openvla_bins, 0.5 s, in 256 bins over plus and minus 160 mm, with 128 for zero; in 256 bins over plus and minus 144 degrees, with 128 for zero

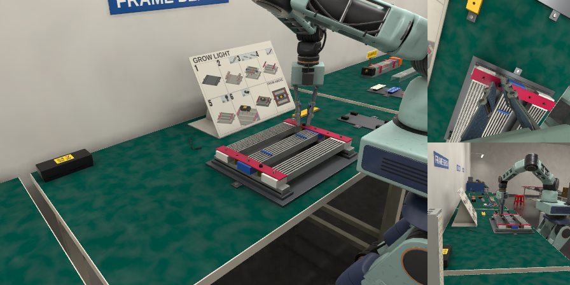R 293 -76 1114, 4 91 42, 98 5 -19, 18. Base. Camera 1302, -5 -90 -43

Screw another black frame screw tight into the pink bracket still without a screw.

128 124 126 127 99 115 34 128 128 128
